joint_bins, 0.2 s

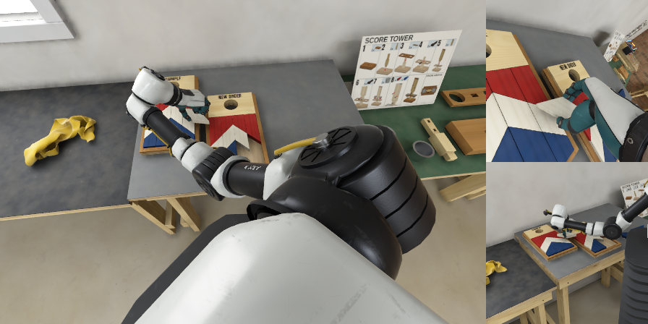R joints 35 0 62 -37 -102 94, 523 -340 69, 0 0 -100, -17 -98 0, 40, tips 15 20 124, 24 74 125, 6 74 125, -10 42 56, -22 42 51. Torso joints 422. Base. Head -48 60. Camera 38 -55 667, 33 -37 -87, -74 -67 0

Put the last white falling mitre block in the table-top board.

128 128 127 128 128 128 66 128 128 128 128 128 128 128 128 128 128 128 128 128 128 128 128 121 156 104 128 128
